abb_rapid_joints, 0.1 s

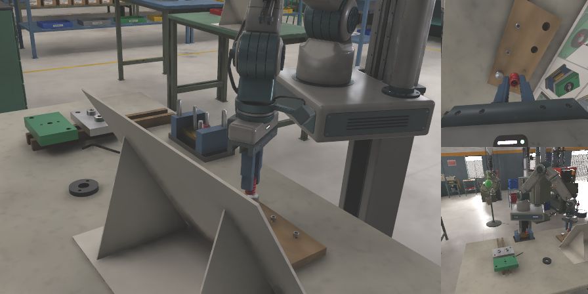R joints -40 43 15 102 -17 37 -75, 384 405 915, 0 0 -100, 65 76 0, 19. Torso joints 590. Base. Camera 621 1087 1294, -23 -89 -40, -97 24 3
MoveAbsJ [-40.2,42.7,14.8,102.1,-16.7,37.3,-74.6], vmax, fine, tool0;
g_MoveTo 18.9;
Set_torso [590.5];
Set_base [0.0,0.0,0.0];

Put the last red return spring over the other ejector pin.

MoveAbsJ [-35.9,36.2,15.4,108.6,-15.1,37.2,-75.0], vmax, fine, tool0;
g_MoveTo 0.0;
Set_base [-0.1,0.0,0.0];
